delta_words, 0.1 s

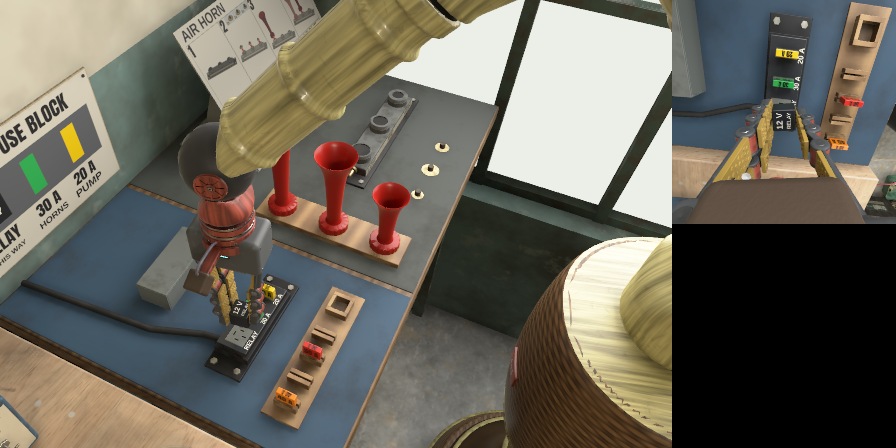R -114 667 437, -1 100 0, 96 1 -27, 27. Base. Camera 762, 2 74 67, 100 -3 0

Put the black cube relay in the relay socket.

R left 8 down 15 near 4 cw 8 close 27 B500500500
